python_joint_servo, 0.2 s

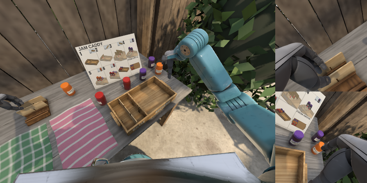R joints 51 29 -33 108 30 -98 37, 544 -200 1033, 0 0 -100, 100 0 0, 96, tips 15 -12 123, 21 106 124, 4 106 125. L joints 10 39 34 83 41 -67 2, 447 618 911, 17 -14 -98, -85 -53 -8, 18, tips 15 -30 124, 21 -63 125, 4 -63 126. Torso joints 348. Base. Camera 128 -6 1396, 60 -5 -80, -8 -100 0
right.servo_j([0.896, 0.508, -0.572, 1.890, 0.516, -1.718, 0.653])
right.gripper.move(0.096)
right.move_thumb(0.015, -0.012, 0.123)
right.move_index(0.021, 0.106, 0.124)
right.move_middle(0.004, 0.106, 0.125)
left.servo_j([0.175, 0.684, 0.593, 1.440, 0.719, -1.163, 0.040])
left.gripper.move(0.018)
left.move_thumb(0.015, -0.030, 0.124)
left.move_index(0.021, -0.063, 0.125)
left.move_middle(0.004, -0.063, 0.126)
torso.move(0.348)
base.move(0.000, 0.000, 0.000)

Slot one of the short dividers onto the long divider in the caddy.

left.servo_j([0.210, 0.693, 0.573, 1.352, 0.712, -1.110, 0.010])
left.gripper.move(0.019)
left.move_index(0.021, -0.064, 0.125)
